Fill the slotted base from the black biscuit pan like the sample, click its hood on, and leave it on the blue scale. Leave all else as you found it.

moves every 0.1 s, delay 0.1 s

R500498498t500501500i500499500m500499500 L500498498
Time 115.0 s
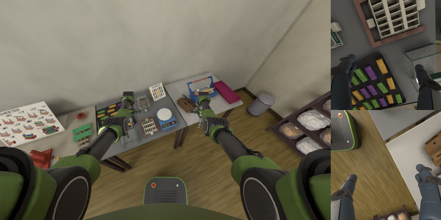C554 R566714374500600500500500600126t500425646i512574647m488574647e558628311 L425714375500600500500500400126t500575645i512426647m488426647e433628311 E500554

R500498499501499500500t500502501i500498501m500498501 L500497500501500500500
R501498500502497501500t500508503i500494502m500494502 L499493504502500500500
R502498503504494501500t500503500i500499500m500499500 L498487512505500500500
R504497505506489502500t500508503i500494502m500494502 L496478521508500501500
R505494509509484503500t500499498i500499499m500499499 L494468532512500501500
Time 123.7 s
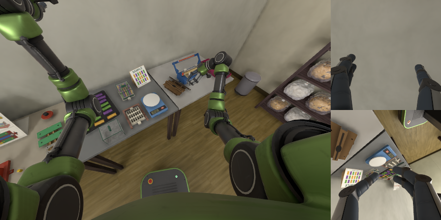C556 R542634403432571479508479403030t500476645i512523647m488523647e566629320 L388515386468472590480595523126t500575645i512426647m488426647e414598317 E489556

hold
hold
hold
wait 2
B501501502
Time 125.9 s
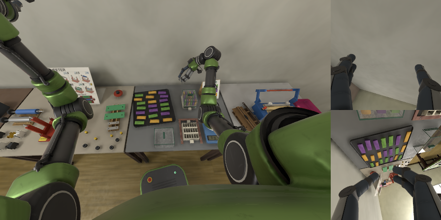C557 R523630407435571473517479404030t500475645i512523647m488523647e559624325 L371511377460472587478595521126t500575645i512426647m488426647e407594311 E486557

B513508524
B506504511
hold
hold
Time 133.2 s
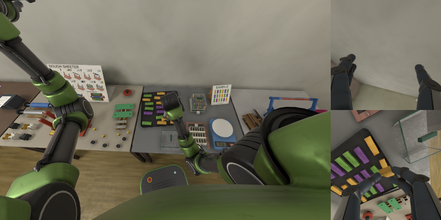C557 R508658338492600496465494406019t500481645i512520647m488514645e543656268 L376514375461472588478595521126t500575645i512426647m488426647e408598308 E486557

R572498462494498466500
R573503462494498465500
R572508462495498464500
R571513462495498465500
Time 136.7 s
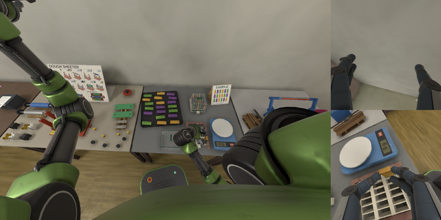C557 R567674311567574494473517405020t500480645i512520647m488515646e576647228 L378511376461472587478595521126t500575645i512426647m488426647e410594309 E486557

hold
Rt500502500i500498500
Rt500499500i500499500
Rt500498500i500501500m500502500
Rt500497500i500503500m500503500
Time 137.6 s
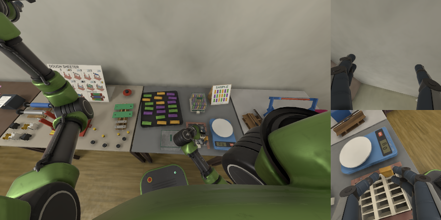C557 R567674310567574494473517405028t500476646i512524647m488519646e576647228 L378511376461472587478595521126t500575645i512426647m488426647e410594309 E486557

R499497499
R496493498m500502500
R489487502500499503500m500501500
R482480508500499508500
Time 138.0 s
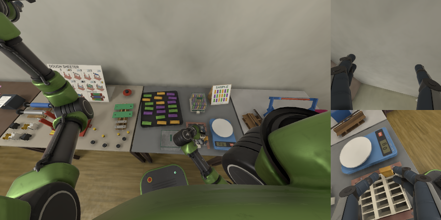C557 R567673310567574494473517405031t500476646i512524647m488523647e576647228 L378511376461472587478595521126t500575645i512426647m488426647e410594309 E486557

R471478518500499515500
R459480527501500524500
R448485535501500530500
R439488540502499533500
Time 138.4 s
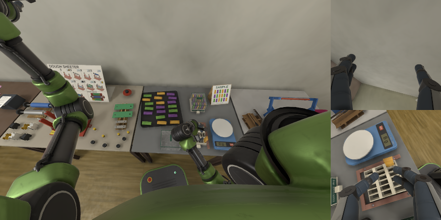C557 R558667315556583495472513405031t500476646i512524647m488523647e570650235 L378511376461472587478595521126t500575645i512426647m488426647e410594310 E486557

R434491543502499533500
R431494545502499532500
R431497545501499531500
R431499545501499530500
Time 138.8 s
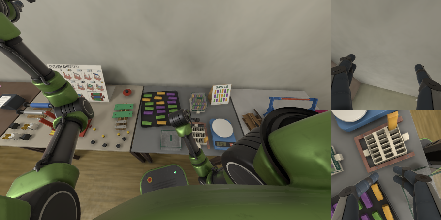C557 R536665329522597496469504405031t500476646i512524647m488523647e558654251 L378511376461472587478595521126t500575645i512426647m488426647e410594309 E486557

R430502545501499530500
R430504545501500530500
R431507545502500531500
R431510545502500532500
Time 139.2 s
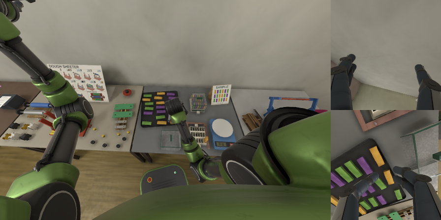C557 R510669342489599497470494405031t500476646i512524647m488523647e547657263 L376514375461472588478595521126t500575645i512426647m488426647e408598308 E486557

R434514544502500534500
R437518541502500535500
R447522535502500534500
R459525527502500531500
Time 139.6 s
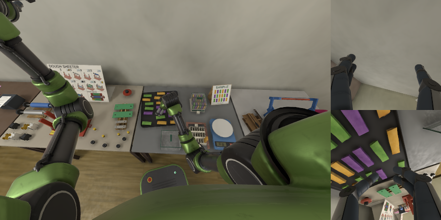C557 R486672357454589498475485405031t500476646i512524647m488523647e543656271 L376514375461472588478595521126t500575645i512426647m488426647e408598308 E486557

R473525518502500526500
R485523510501500519500
R493518504501500512500
R498512501
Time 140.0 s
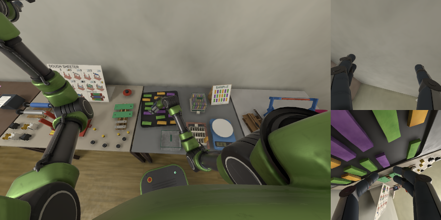C557 R474680365429570498481479404031t500476646i512524647m488523647e544656272 L376514375461472588478595521126t500575645i512426647m488426647e408598308 E486557

hold
hold
hold
hold
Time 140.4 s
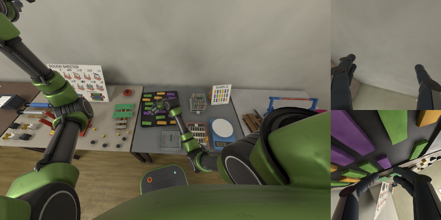C557 R473683366426567499482478404031t500476646i512524647m488523647e545656271 L376514375461472588478595521126t500575645i512426647m488426647e408598308 E486557

R500503499
R500507499
R501513499500499500500
R501516499
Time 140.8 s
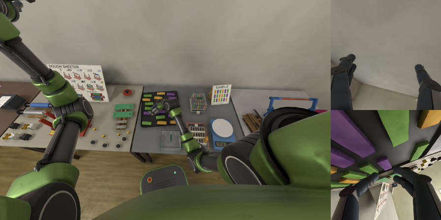C557 R473684366426567499482478404031t500476646i512524647m488523647e545656271 L376514375461472588478595521126t500575645i512426647m488426647e408598308 E486557

R502517499
R501515499t500505500i500495500m500496500
R501511499t500506500i500494500m500495500
R500507499i500494500m500495500
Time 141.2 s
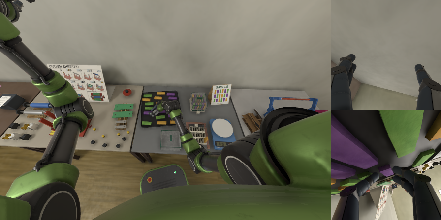C557 R473690366426567498483478404026t500478646i512522647m488521647e545656270 L376514375461472588478595521126t500575645i512426647m488426647e408598308 E486557

Rt500502499i500497499m500499499
Rt500504498i500495498m500497499
Rt500507497i500493497m500496498
hold
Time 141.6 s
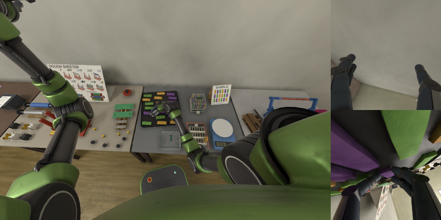C557 R475687368425567498484479404021t500481645i512520647m488518646e548653272 L378511376461472587478595521126t500575645i512426647m488426647e410594309 E486557

R501502498i500492498
Rt500505499m500499500
R501499498
R500493499
R504486497500500497500
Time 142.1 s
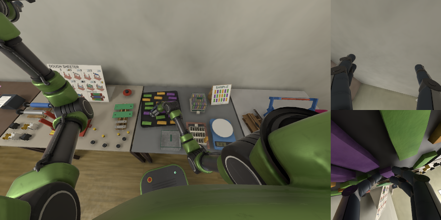C557 R475687367426567498484478404019t500482645i512521647m488515645e548653272 L378511376461472587478595521126t500575645i512426647m488426647e410594309 E486557

R512477493500500493500t500504499
R525473486499500486500t500502500i500494498m500502501
R538473478498500478500t500501500m500503501
R550475472498500471500t500502499m500502500
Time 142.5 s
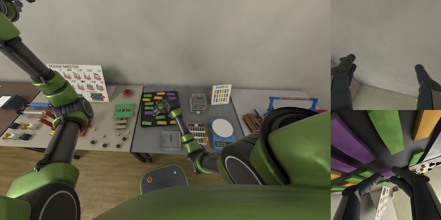C557 R478684363432574498481480404020t500481645i512521647m488515645e546656269 L376514375461472588478595521126t500575645i512426647m488426647e408598308 E486557

R560477467497499467500t500504499m500501500
R567479464497499466500t500505499i500494499m500499500
R571480463497500467500t500506498i500493498m500498500
R572482461497500468500i500492498
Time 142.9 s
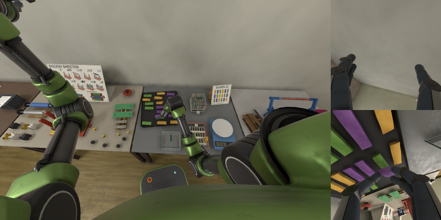C557 R498677353463593496475486404020t500481645i512521647m488516645e547657266 L376514375461472588478595521126t500575645i512426647m488426647e408598308 E486557

R572484461497500469500t500506498m500498499
R573486461497500469500i500490497
R573488461497500469500
R573489461497499469500
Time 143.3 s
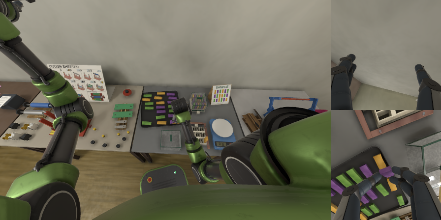C557 R523672340497600494471493405019t500482645i512521647m488514645e550658259 L376514375461472588478595521126t500575645i512426647m488426647e408598308 E486557

R573491462497499467500
R571494463497499466500
R567496466497500465500
R559499471497500466500
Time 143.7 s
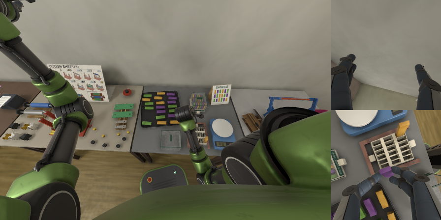C557 R549666330532594491471501404018t500482645i512521647m488514645e557654250 L378511376461472587478595521126t500575645i512426647m488426647e410594309 E486557

R547502478498500470500
R535504484498499475500
R524505490499499482500t500504499i500491498m500500501
R515505494499500488500t500502500i500493498m500502501
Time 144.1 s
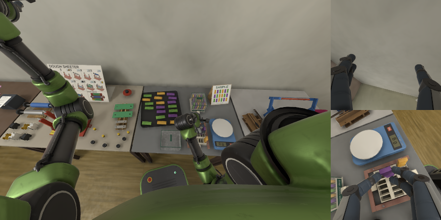C557 R565666323561579489472508404019t500482645i512521647m488514645e563652240 L378511376461472587478595521126t500575645i512426647m488426647e410594309 E486557

Rt500501500i500494498
Rm500502501
hold
R501500499t500503499
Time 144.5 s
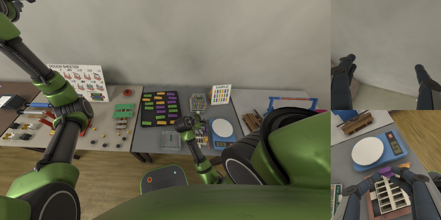C557 R568667322567574489473510404021t500480646i512520647m488516646e564652238 L378511376461472587478595521126t500575645i512426647m488426647e410594309 E486557

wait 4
R500500499500499500500
R500501499500498500500
R500503499
R500504499
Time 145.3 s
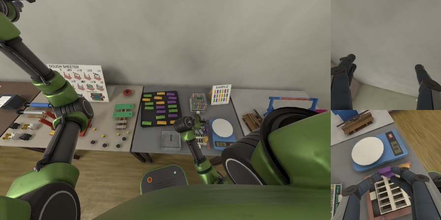C557 R568667322567574489474510404021t500480646i512520647m488516646e564651238 L378511376461472587478595521126t500575645i512426647m488426647e410594309 E486557

R501506499
R501506499501500500500
R501506498502500500500
R500506497503500500500
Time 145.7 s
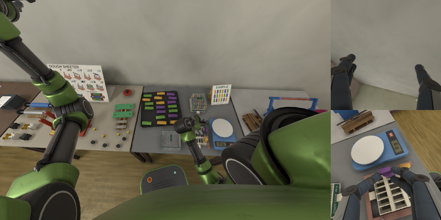C557 R568669322567574490475510404021t500480646i512520647m488516646e565651236 L378511376461472587478595521126t500575645i512426647m488426647e410594309 E486557

R500506496503500500500
R500506497504500500500
R500506497504500500500
R500506497504500500500
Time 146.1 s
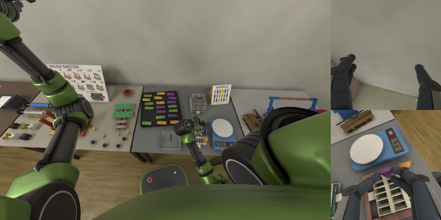C557 R568671322567574492475513404021t500480646i512520647m488516646e566651235 L378511376461472587478595521126t500575645i512426647m488426647e410594309 E486557

R501506497
R501506498502500500500
hold
hold
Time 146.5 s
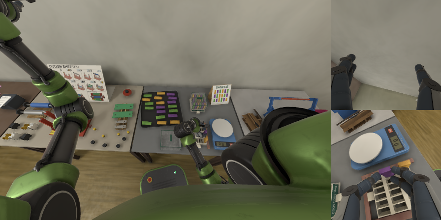C557 R568673321567574495474517405021t500480646i512520647m488516646e568650233 L378511376461472587478595521126t500575645i512426647m488426647e410594309 E486557

hold
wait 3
R500500498
hold
hold
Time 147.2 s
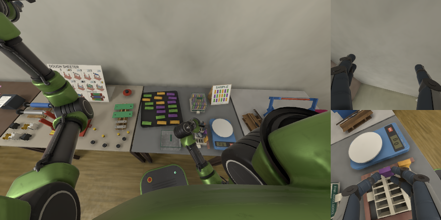C557 R568674321567574495475517405021t500480646i512520647m488516646e568650233 L378511376461472587478595521126t500575645i512426647m488426647e410594309 E486557

hold
Ri500497499
Rt500501500i500499500
Rt500499500i500501500m500501500
Rt500497500i500502500m500503500
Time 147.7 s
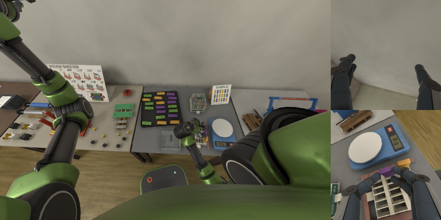C557 R568674321567574495475517405022t500480646i512521647m488516646e568650232 L378511376461472587478595521126t500575645i512426647m488426647e410594309 E486557

Rt500496500i500503500m500504500
Ri500503500m500504500
Rt500498500i500501500m500504500
hold
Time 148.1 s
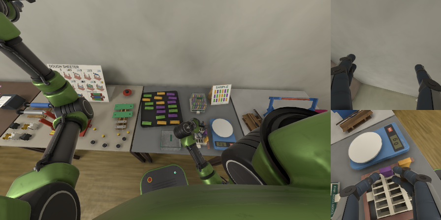C557 R568674321567574495475517405029t500476646i512524647m488521646e568650233 L378511376461472587478595521126t500575645i512426647m488426647e410594309 E486557

hold
R497496499
R494492499500500501500
R489486501500499506500
R485482504500498513500m500501501
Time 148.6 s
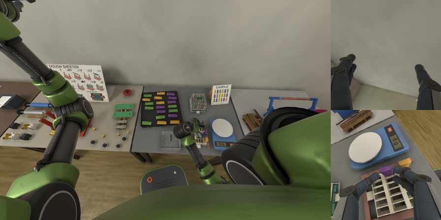C557 R567673321567574495475517405030t500476646i512524647m488523646e568650233 L378511376461472587478595521126t500575645i512426647m488426647e410594309 E486557

R478481510499498522500
R469483516498497528500m500501500
R459488524498497533500
R449492531498496536500
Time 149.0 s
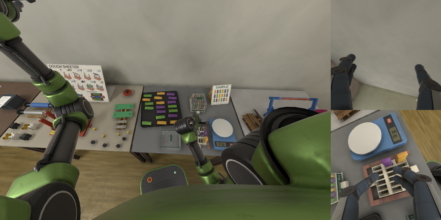C557 R560668324551586496474511404031t500476646i512524647m488524647e565651237 L378511376461472587478595521126t500575645i512426647m488426647e410594309 E486557

R442497536498496537500
R437501540498496538500
R434505542498496538500
R433508543498496539500
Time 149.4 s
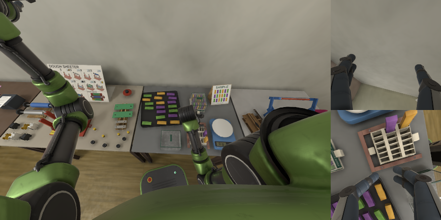C557 R540667335512599494476497403031t500476646i512524647m488524646e557654251 L378511376461472587478595521126t500575645i512426647m488426647e410594309 E486557

R435512542498496539500
R438515540498496539500
R445518536498496538500
R453519531498497537500
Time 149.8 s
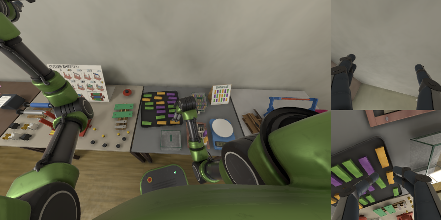C557 R515674347470595491485486402031t500476646i512524647m488524646e550658260 L376514375461472588478595521126t500575645i512426647m488426647e408598308 E486557

R465519524499498533500
R476518517499498528500
R486516510499499521500
R492513505499499515500
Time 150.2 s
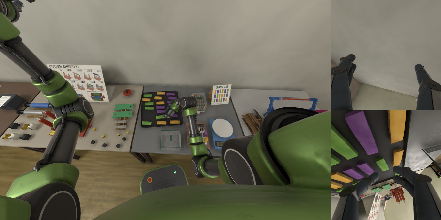C557 R501679356437576487496479402031t500476646i512524647m488524646e550657264 L376514375461472588478595521126t500575645i512426647m488426647e408598308 E486557

R496509502500500509500
hold
hold
hold
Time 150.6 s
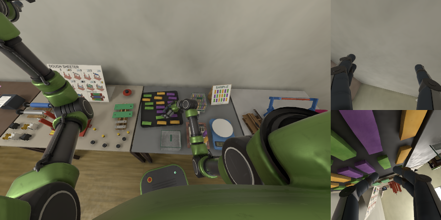C557 R498683358427567486499478402031t500476646i512524647m488524646e550657264 L376514375461472588478595521126t500575645i512426647m488426647e408598308 E486557

hold
R501503499500501500500
R501507499500502500500
R501513499
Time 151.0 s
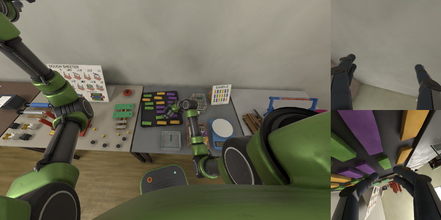C557 R498683358427567486499478402031t500476646i512524647m488524646e550657264 L376514375461472588478595521126t500575645i512426647m488426647e408598308 E486557

R501516499500502499500
R501516499
R501515498t500505500i500495500m500496500
R501511499i500494500m500495500
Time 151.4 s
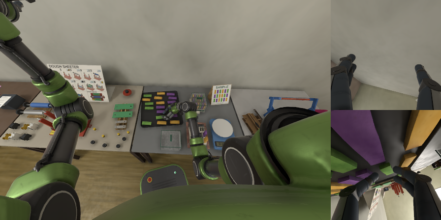C557 R499689358427567487497478403031t500476646i512524647m488524646e551657262 L376514375461472588478595521126t500575645i512426647m488426647e408598308 E486557

R501507499t500505500i500494500
Rt500501499i500498499m500499500
R501503499500500500500t500503498i500495498m500499499
Rt500506497i500493497m500497498
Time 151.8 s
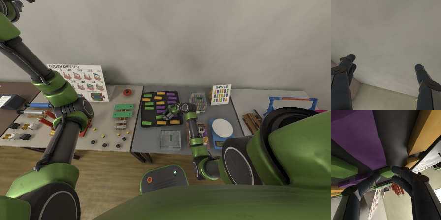C557 R501687360427567487497479402023t500480645i512521647m488519646e553654264 L378511376461472587478595521126t500575645i512426647m488426647e410594309 E486557

Rm500496499
R501502498t500505499i500492498
hold
R500499498
R500495499t500505499
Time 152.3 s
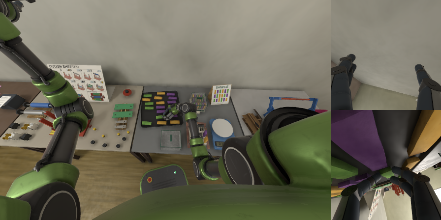C557 R501687360427567488497479402020t500482644i512521647m488516645e553654264 L378511376461472587478595521126t500575645i512426647m488426647e410594309 E486557

R501489498500500496500
R504482497500500490500t500504499m500501500
R510477494500500483500t500502500i500494498m500502500
R519475490500501475500t500501500m500503500
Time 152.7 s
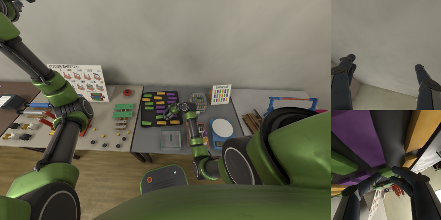C557 R499688357430570488495478402020t500482645i512521647m488516645e550657262 L376514375461472588478595521126t500575645i512426647m488426647e408598308 E486557

R530474485501502470500
R541473481501502465500t500504499m500500501
R552474476500502463500i500494498m500499500
R561475473500502462500t500506498i500493498m500498500
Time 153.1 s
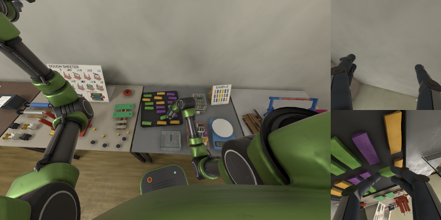C557 R508681353455588489488482402022t500480645i512520647m488518645e550657263 L376514375461472588478595521126t500575645i512426647m488426647e408598308 E486557

R566477470500502462500t500506498m500498499
R570479469500502461500i500492498
R570483468499502461500m500498500
R570486469499503461500m500499500
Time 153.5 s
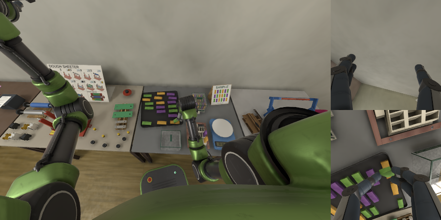C557 R530673345495599491479490403020t500481645i512520647m488516645e550658260 L376514375461472588478595521126t500575645i512426647m488426647e408598308 E486557

R566490471499502462500
R560494475500502462500
R550498479500502465500
R540502484500501469500
